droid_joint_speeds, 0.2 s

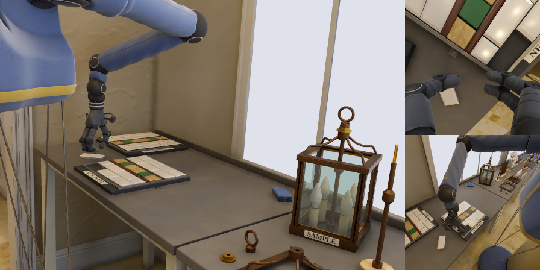R joints 82 5 -116 108 -67 -17 -1, 533 124 62, 3 0 -100, -98 -21 -3, 47, tips 0 -35 158, 15 34 160, -15 34 160. Torso joints 855. Base. Camera -725 -1179 553, 83 52 -22, 54 -84 6

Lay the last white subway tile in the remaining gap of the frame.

[0.00, -0.30, 0.04, -0.54, 0.05, 0.25, -0.74, 0.69, 0.000, 0.000, 0.000, 0.000, 0.000, 0.000, 0.000, 0.000, 0.000, 0.000, 0.000, 0.000, 0.00]
